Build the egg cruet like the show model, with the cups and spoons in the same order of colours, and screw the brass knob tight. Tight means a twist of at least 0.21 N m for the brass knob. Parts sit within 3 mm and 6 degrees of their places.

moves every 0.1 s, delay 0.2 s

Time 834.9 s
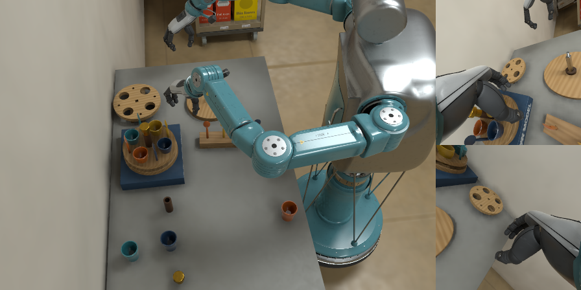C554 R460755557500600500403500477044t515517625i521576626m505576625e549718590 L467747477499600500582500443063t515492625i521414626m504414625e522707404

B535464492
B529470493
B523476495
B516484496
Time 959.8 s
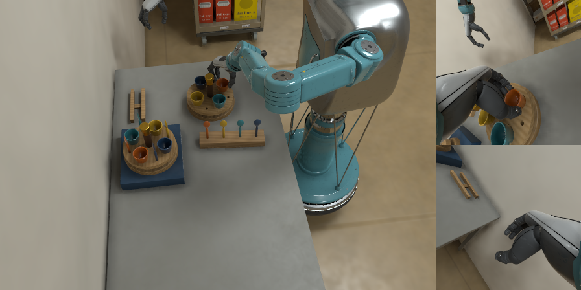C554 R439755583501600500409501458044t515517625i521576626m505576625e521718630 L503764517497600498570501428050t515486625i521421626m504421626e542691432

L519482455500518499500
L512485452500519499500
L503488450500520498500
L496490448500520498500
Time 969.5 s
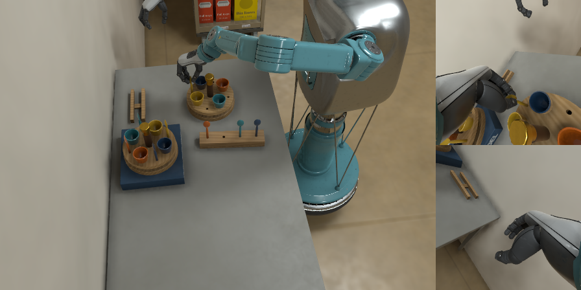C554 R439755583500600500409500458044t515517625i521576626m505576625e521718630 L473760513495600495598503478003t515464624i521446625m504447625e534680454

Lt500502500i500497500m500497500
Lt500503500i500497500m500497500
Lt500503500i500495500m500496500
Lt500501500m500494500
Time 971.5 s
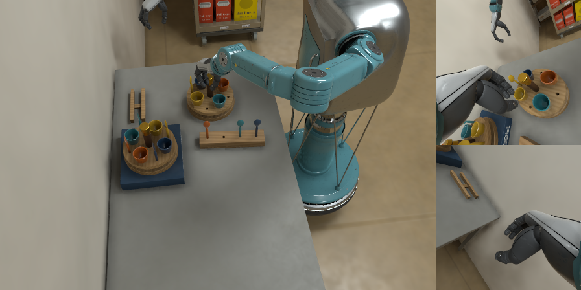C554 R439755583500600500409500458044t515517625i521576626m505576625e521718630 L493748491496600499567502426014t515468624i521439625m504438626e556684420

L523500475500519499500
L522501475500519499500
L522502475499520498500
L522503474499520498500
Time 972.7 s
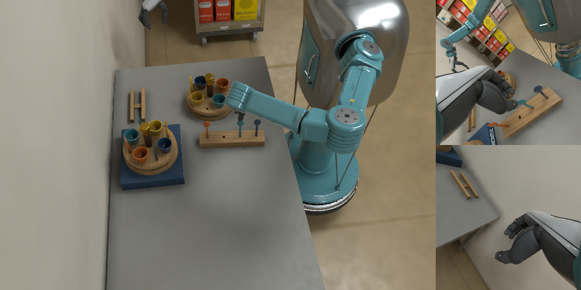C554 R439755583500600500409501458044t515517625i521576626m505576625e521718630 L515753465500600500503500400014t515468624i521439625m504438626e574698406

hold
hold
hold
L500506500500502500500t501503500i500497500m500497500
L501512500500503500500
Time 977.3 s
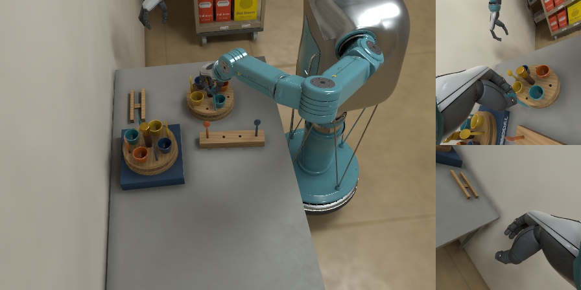C554 R439755583500600500409501458044t515517625i521576626m505576625e521718630 L492748489500600499575499434002t516461624i521445625m504445625e557682421

L490511509500486501500e487504510
L495508504500491501500e493505504
Le497504501
hold
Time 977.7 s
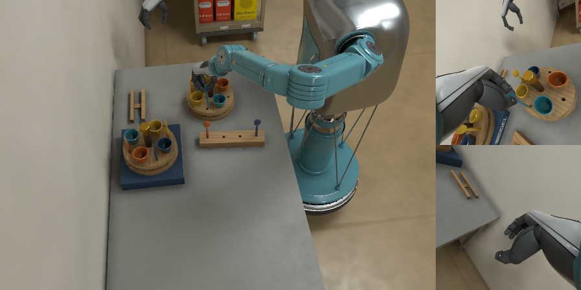C554 R439755583501600500409501458044t515517625i521576626m505576625e521718630 L487752493500600500587500450002t516461624i521445625m504445625e551682426

hold
L500500500
hold
L499500501
L498502501
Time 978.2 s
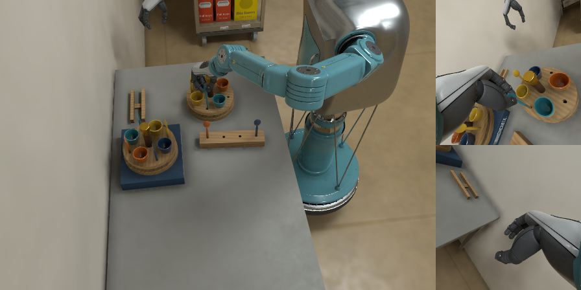C554 R439755583500600500409500458044t515517625i521576626m505576625e521718630 L487752494500600500587500450002t516461624i521445625m504445625e551682426

L499505501
L500506500
L500507500
L500506500
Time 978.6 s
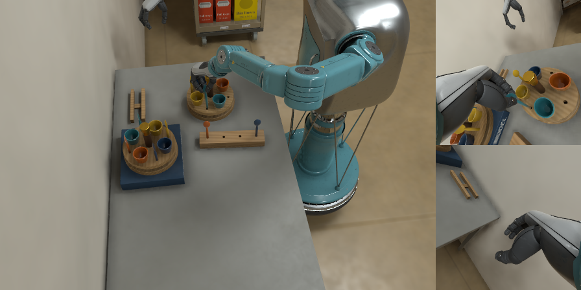C554 R439755583500600500409500458044t515517625i521576626m505576625e521718630 L487753494500600500587500450002t516461624i521445625m504445625e550683426

hold
hold
hold
L500503499500494500500
L501507499500489501500
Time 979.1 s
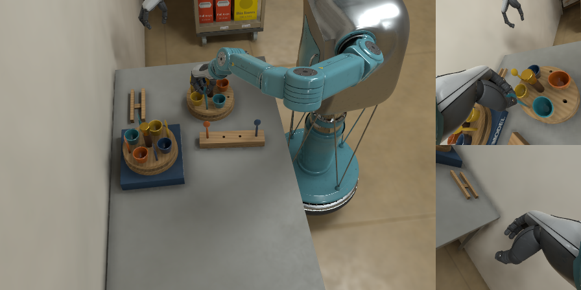C554 R439755583500600500409500458044t515517625i521576626m505576625e521718630 L487755494500600500587500450002t516461624i521445625m504445625e550684426

L502509500500486501500
L501509500500485502500
L501508500500485502500e494501506
L501507500500487502500t500491497
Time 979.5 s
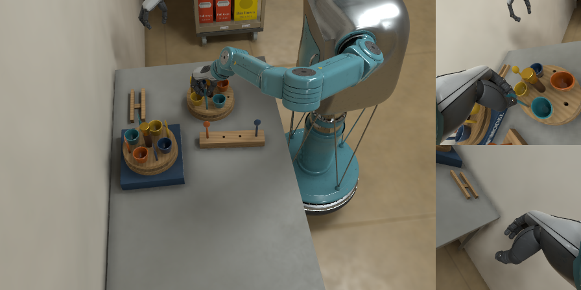C554 R439755583500600500409500458044t515517625i521576626m505576625e521718630 L487757494499600500593501465002t516461624i521445625m504445625e548685427

L500504500500492501500
hold
hold
hold
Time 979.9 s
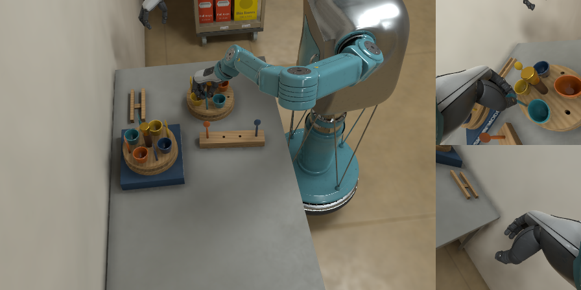C554 R439755583500600500409500458044t515517625i521576626m505576625e521718630 L487760494496600500598503479002t515461624i521445625m504445625e547685429

Lt500496499i500503499m500502499
Lt501500500i500501500m500501500
Lt500501500i500499500m500499500
Lt500501500i500498500m500498500
Lt500502500i500497500m500497500
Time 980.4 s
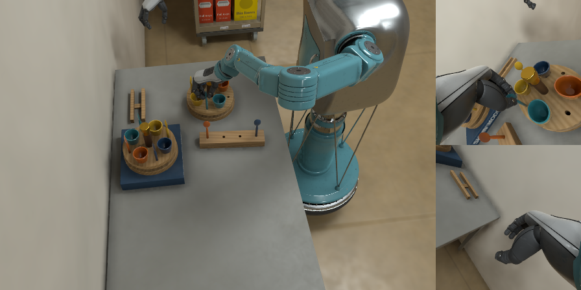C554 R439755583500600500409500458044t515517625i521576626m505576625e521718630 L487760494497600500598503479004t516463624i522444626m504445625e547685429

Lt500502500i500497500m500497500
Lt500503500i500497500m500496500
hold
Lt500502500i500498500
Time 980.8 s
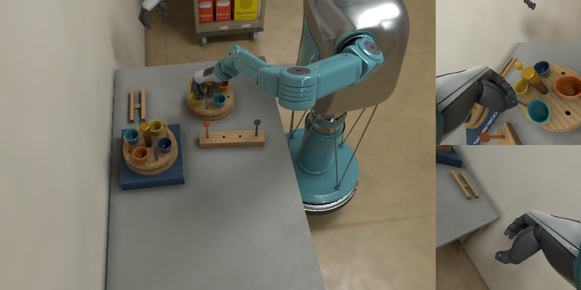C554 R439755583500600500409500458044t515517625i521576626m505576625e521718630 L487760494497600500598503479010t515465624i522441625m504441625e547685429

Lm500499500
R504499498 L501495500
R511496495500498500500 L501486500
R519493492500497500500 L503479498500503500500
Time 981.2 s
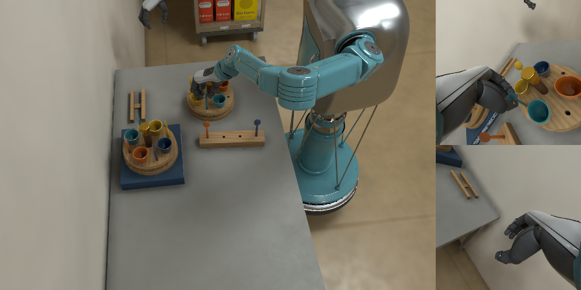C554 R439754582500600500409500458044t515517625i521576626m505576625e521718630 L487759494497600500598503479013t515467624i522439625m504439625e547685429

R525490490500496500500 L508479495500509500500
R531488486500495500500 L513482491500515500500
R537486483500494500500 L518488488500518499500
R540485482500493500500 L521493486500519499500e526498480
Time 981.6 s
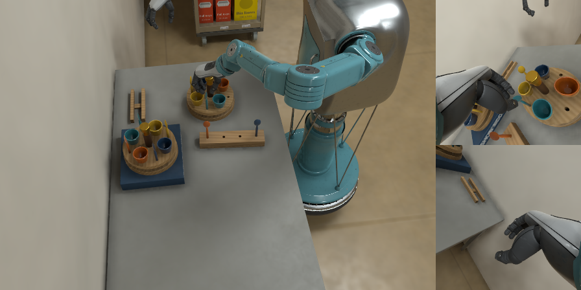C554 R449751578500600500412500453044t515517625i521576626m505576625e524718636 L490751492496600500595504468013t515467624i522439625m504439625e553682424

R541486482500493499500 L521496486500519499500e525506479
R539489483500494499500 L522497486500519499500e525513478
R534494485500495499500 L522499485500519499500e525518478
R526500489500496499500 L522498485500520499500
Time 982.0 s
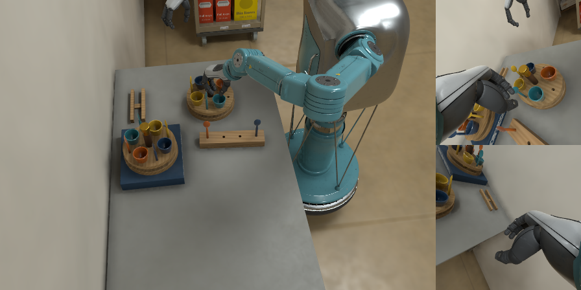C554 R466745571499600500416500445044t515517625i521576626m505576625e527717640 L499749486498600501582502443013t515467624i522439625m504439625e564684415

R517506493499497499500 L522499485499520499500
R509508496499498500500 L521500486499519499500
R503505498500499500500 L522501486499519499500
L522500485500519500500
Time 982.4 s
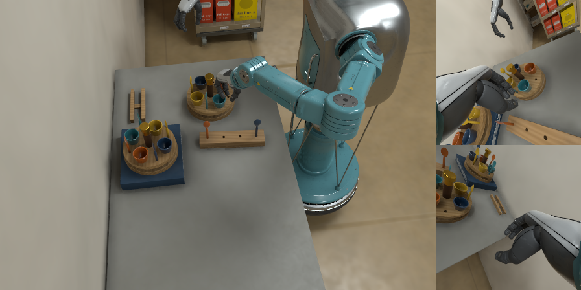C554 R474746567499600500419499441044t515517625i521576626m505576625e529718642 L508748479499600501564502423013t515467624i522439625m504439625e573691408

R500500500 L522501485500520500500
L522501486499520499500
L521502486499519499500
L521504486499519499500
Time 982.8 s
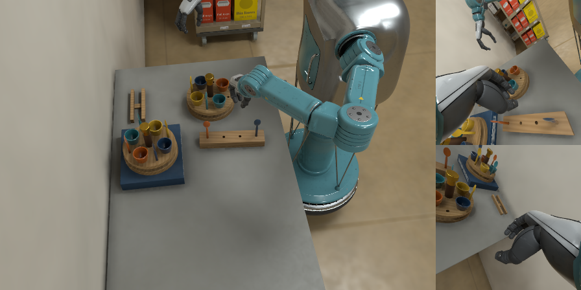C554 R474747567500600500419500441044t515517625i521576626m505576625e529718642 L518748473499600501540501408013t515467624i522439625m504439625e580696404

L522506486500519499500
L519508488499518500500
L514511490499516500500
L509510494499512499500
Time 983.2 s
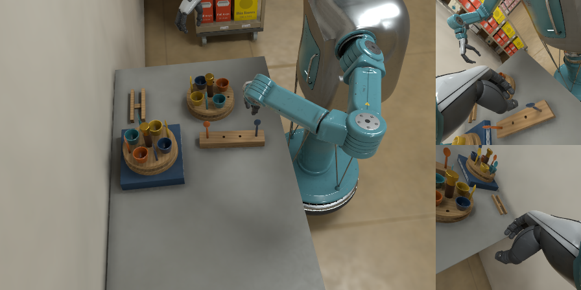C554 R474747567500600500419500441044t515517625i521576626m505576625e529718642 L527751467500600501514501401013t515467624i522439625m504439625e585700403

L504506497500506499500
hold
hold
hold
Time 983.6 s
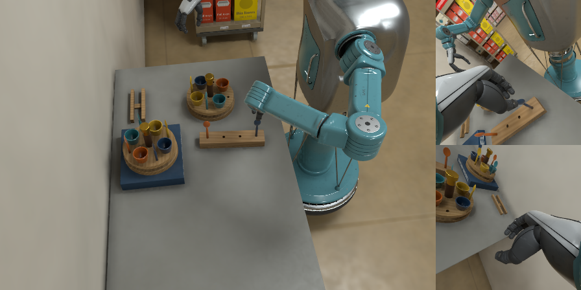C554 R474747567500600500419500441044t515517625i521576626m505576625e529718642 L529753466500600500503500400013t515467624i522439625m504439625e585701403

L500506501500501500500t500504500i500497500m500497500
L501512501500503500500
L502517500499503500500t500503500e496500500
L501518500e497501501
L500516500500501500500e497500500
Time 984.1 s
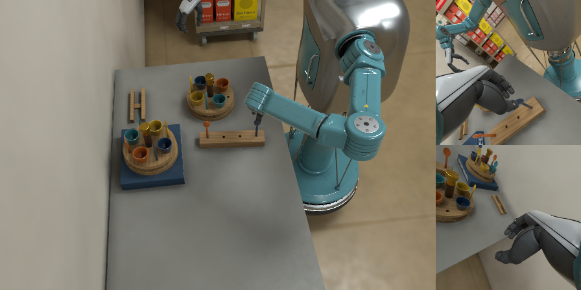C554 R474747567500600500419500441044t515517625i521576626m505576625e529718642 L529757466500600500500500400019t515470624i522436625m504436625e584701403

L500513500e499503500
L500506500e499502500
hold
L500500500
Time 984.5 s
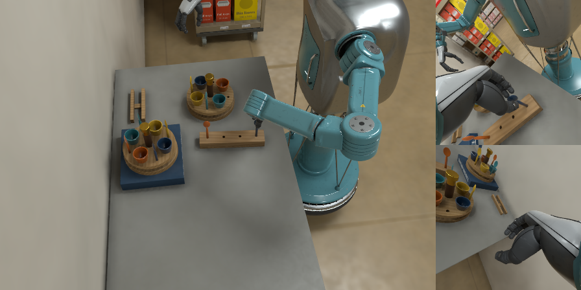C554 R474747567500600500419500441044t515517625i521576626m505576625e529718642 L529763466500600500499500400020t515471624i522436625m504436625e583702403

hold
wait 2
Lt500497500i500503500m500503500
Lt500495500i500505500m500505500
Lt500495500i500505500m500505500
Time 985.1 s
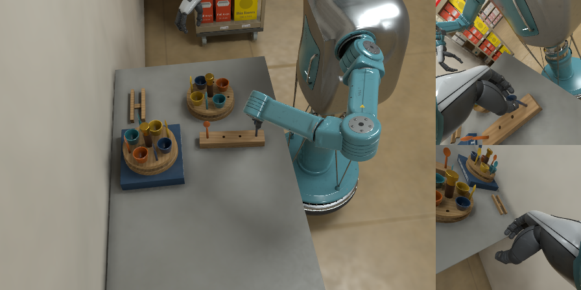C554 R474747567500600500419500441044t515517625i521576626m505576625e529718642 L529763466500600500499500400019t515470624i522436625m504437625e583702403

Lt500495500i500505500m500505500
Lt500496500i500505500m500505500
Lt500496500i500506500m500505500
Lt500496500i500506500m500505500
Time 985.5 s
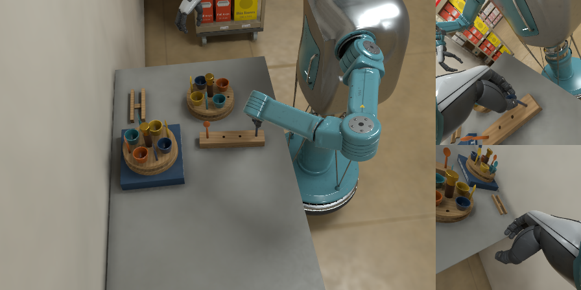C554 R474747567500600500419500441044t515517625i521576626m505576625e529718642 L529763466500600500499500400006t515464624i522443626m504443625e583702403

Lt500499500i499502500m500501500
Lt500495498i499503498m500501499
Lt501490496i499505497m500501498
L500500500t501488496i500506497m500503498
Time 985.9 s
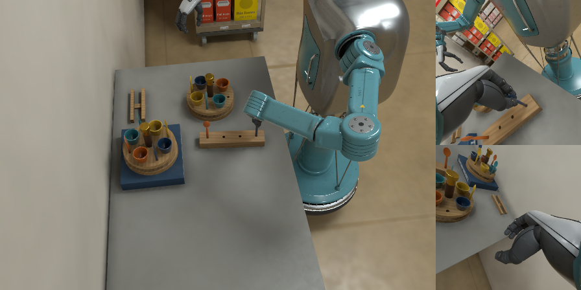C554 R474747567500600500419500441044t515517625i521576626m505576625e529718642 L529763466500600500499500400003t515464625i521446626m504446626e583702403

L500495500t501490497
L500490500i499507498
L500488500
L500487500
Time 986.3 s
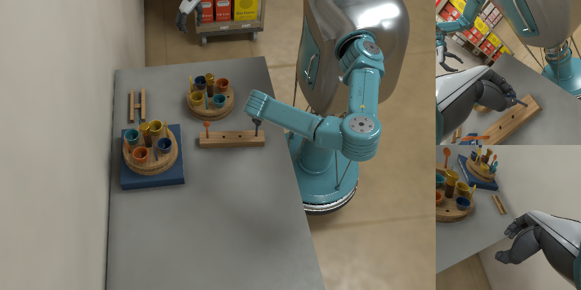C554 R474747567500600500419500441044t515517625i521576626m505576625e529718642 L529761466500600500499500400002t515462624i521445625m504445625e584702403

L500486500500499500500
L499484502500498500500
L494482509500492500500
L489481518500487500500
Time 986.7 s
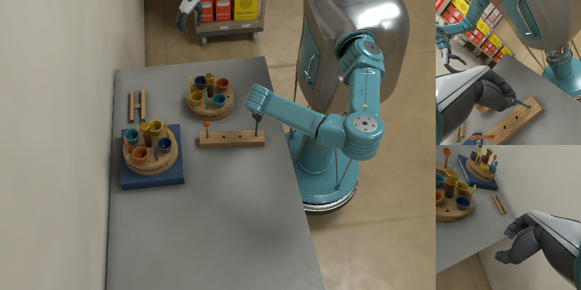C554 R474747567500600500419500441044t515517625i521576626m505576625e529718642 L529755466500600500500500400002t515462624i521446626m504446625e585701403

R500500500 L485483525500483500500
L483486528500482500500e484482507
L482488529501481500500
L481489530501481501500
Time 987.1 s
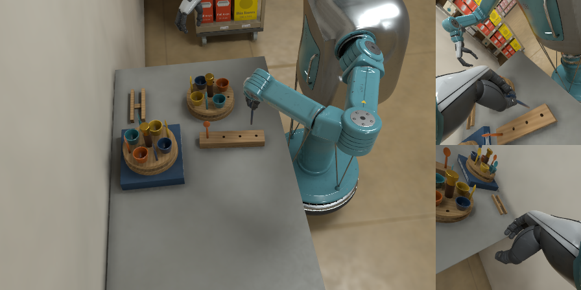C554 R474747567500600500419500441044t515517625i521576626m505576625e529718642 L524748475500600499522499403002t515462624i521446626m504446625e580696405

L481490530500482500500
L481490530500482500500
L481491531501481501500
L481492531501481501500
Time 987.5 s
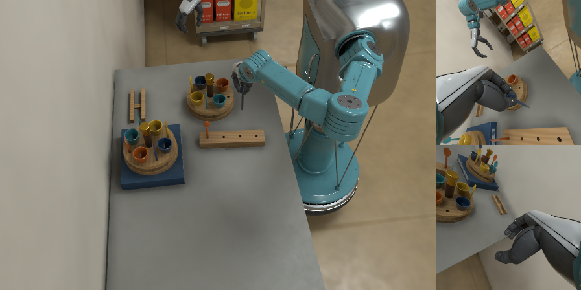C554 R474747567500600500419500441044t515517625i521576626m505576625e529718642 L516744488501600499547499412002t515462624i521446626m504446625e570687411

L481492530500481500500e475471528
L481493530500481500500e476470532
Re500496501 L481494531500481501500
L481495531501481501500
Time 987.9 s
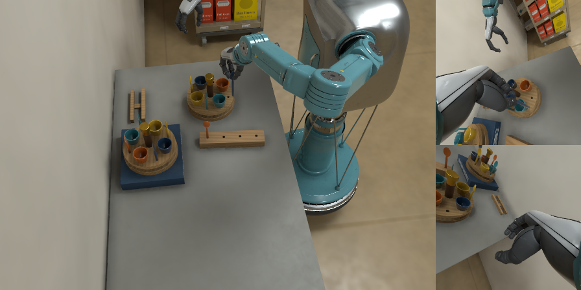C554 R474747567500600500419500441044t515517625i521576626m505576625e529718642 L508740501501600499569499428002t515462624i521446626m504446625e559676422

L481497531501481500500
L480500531500481500500
L480505531500481501500
L482510529500481501500
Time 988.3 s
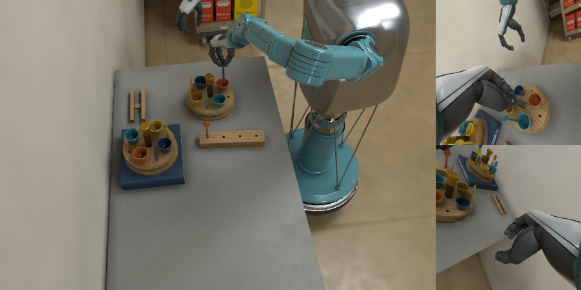C554 R474747567500600500419500441044t515517625i521576626m505576625e529717642 L500739514501600499586499449002t515462624i521446626m504446625e549668438

L485518524501482501500
L488523519501483500500e481505535
L493524512500485500500
L497520506500488501500
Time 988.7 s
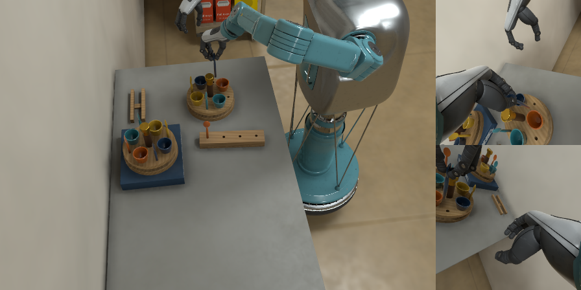C554 R474747567500600500419500441044t515517625i521576626m505576625e529717642 L494746525501600500596499473002t515462624i521446626m504446625e540668454

L499512501
hold
L500500499500500500500
hold
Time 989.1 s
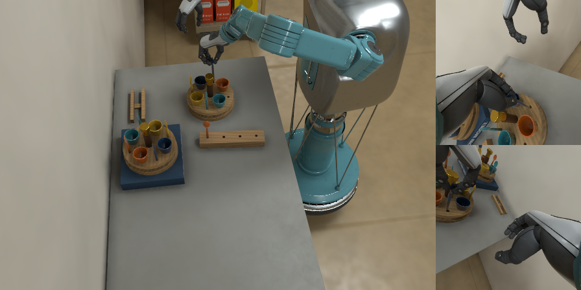C554 R474747567500600500419500441044t515517625i521576626m505576625e529717642 L493752526500600500599500483002t515462624i521446626m504446625e538671459

hold
L500501502
L499502503e496507500
L499504502e495510499
L500506500e495512496
